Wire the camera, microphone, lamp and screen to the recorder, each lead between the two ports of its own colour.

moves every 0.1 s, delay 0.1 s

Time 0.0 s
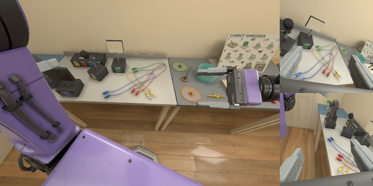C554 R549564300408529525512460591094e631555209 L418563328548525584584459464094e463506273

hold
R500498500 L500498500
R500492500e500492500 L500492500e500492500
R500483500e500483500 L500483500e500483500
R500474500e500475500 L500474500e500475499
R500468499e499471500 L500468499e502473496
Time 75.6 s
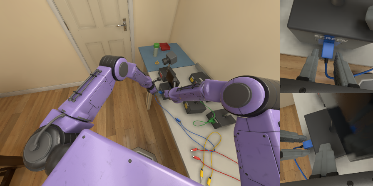C554 R558659366504574567600492503000e568550282 L543675374556582511521499402033e478566326

hold
hold
R501491497499499499500 L496489499
R502483491497497498519 L491476497500499500500
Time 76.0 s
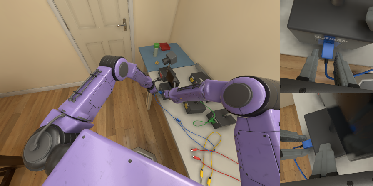C554 R558659366504575567600492503000e568550282 L543675374556582511521499402033e478566326

R506485474492493495500 L487460494501494499500
R509496454488489493500 L486450490500489497500
R512505439485486491500 L488442486500483496500
R514508434485484492500 L491438482500480495500
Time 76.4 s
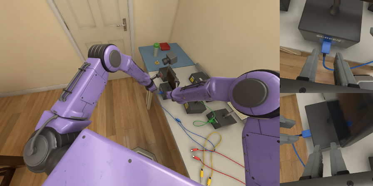C554 R560656357503580560598487513019e567543278 L539662372557581516528499404033e472555325

R516509432484483492500 L494437480499478494500
R516509432484483493500 L494437479499478493500
R516508431484482493500 L494436480499478492500
R516507431484482494500 L494435482500478492500
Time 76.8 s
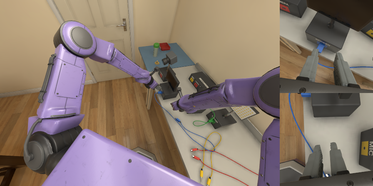C554 R565658334500589545592482535019e569535273 L536641366556577530551496414033e454540323

R517507431484481495500 L495434483500478491500
R518507431484482496500 L496434484500478490500
R518507431484481497500 L497434485500478489500
R518507431484481497500 L496434486500479488500
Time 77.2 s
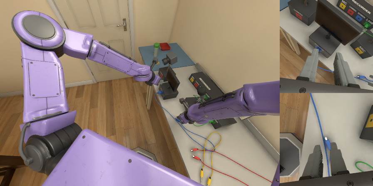C554 R572661308498596526580486559019e575528267 L534616359554570547573488432033e435533317

R518508431484480498500 L495434486500479488500
R518508431484480499500 L495434486500480487500
R518508431485480500500 L495433486500480487500e487478472
R518508432485481500500 L496433486501480486500e489478472
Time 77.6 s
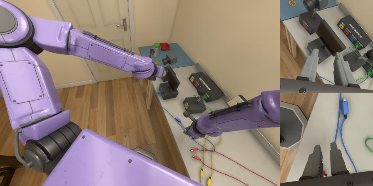C554 R577663288496599510566495575019e579527264 L533596355552563558583478449033e429528311

R518508433485481501500 L497433486501481486500e489484476
R517509437486482502500 L496434486501483486500e487495487
R513514449488485502500 L496439487501488490500e486501494
R509517463491488502500 L496446489e487503497
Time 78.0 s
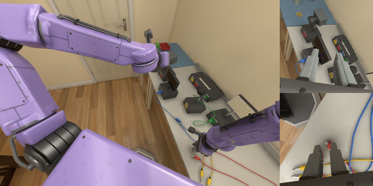C554 R583666266494600493548509587019e584527263 L531573350548554569588465467033e425522304

R505515480 L498465492e492502498
L499482497
R501503498499499500500
hold
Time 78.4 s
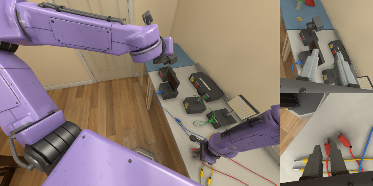C554 R585670259493599486540515590019e588532265 L530561347547552571588463470033e421523302

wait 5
L500500500
hold
hold
R498513499
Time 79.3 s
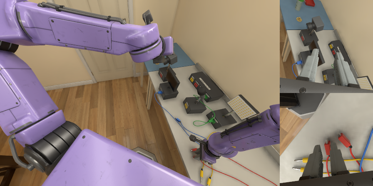C554 R585670259494599486540516590019e587532266 L530561347547552571588463470033e421523303

R496525499
R496529498
R498522499
R499512499
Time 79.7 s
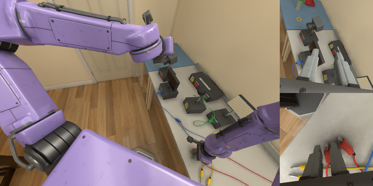C554 R584677258494599486540516590019e589538270 L530561347547552571588463470033e421523303

hold
hold
R500500499500500500481
hold
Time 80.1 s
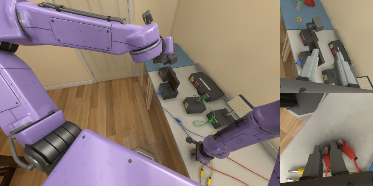C554 R584679258494599486540515590011e590541272 L531561347547552571588463470033e421523303

hold
hold
R500500500 L500500500
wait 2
R499488500500502501500 L502503498
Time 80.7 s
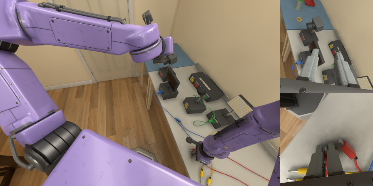C554 R584679258494599486540516590011e590541272 L530561347547552571588463470033e421523303

R499475502501504502500 L505507494
R496462510503508506500 L508511490
R493456519504513510500e521461453 L510513487
R491453527504516514500 L512516485
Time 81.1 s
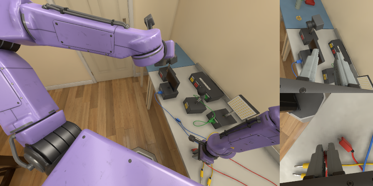C554 R583669261487599489546516587011e593531262 L533565345547552571588463470033e424522303

R491452530503518516500 L513519484
R491453533503518516500 L515521483
R490453535502518517500 L515522482
R489455538501518517500 L516522481
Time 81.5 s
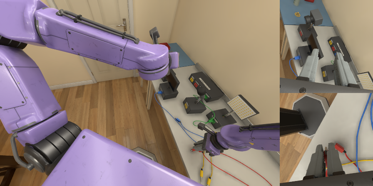C554 R580655270471596496559521578011e598524248 L537570340547552571588463470033e428521304

R490456540501518517500 L516523481
R490458541500517518500 L517523481
R491459543500517518500 L518523482
R491461545499516519500 L518523481
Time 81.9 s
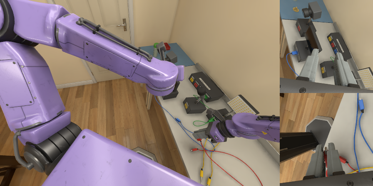C554 R576640283453588505568533565011e602520237 L542578334547552572588463470033e438519305

R491462546499516518500 L518523482
R490463547498515519500 L518522482
R490464547498515519500 L518522482
R490464547497515519500e515516505 L518522482
